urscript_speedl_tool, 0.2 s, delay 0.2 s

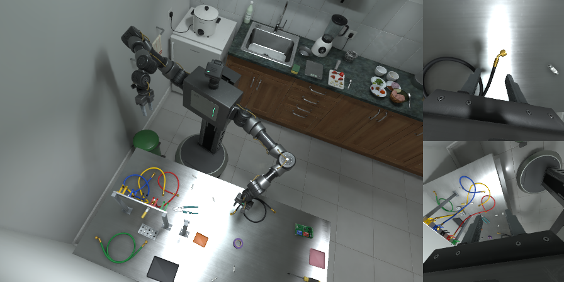R -233 1120 805, 10 95 -29, 43 22 88, 50. L 373 1516 362, -12 98 -17, -82 0 57, 53. Base. Camera 1575, 11 87 49, 99 -12 0

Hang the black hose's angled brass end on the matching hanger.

speedl(in_tool([0.000, 0.000, 0.000, 0.00, 0.00, 0.00]), a=5) # right
rq_move(138) # right
speedl(in_tool([0.005, 0.007, 0.090, 0.01, 0.01, -0.08]), a=5) # left
rq_move(199) # left
set_base([0.000, 0.000, 0.00])
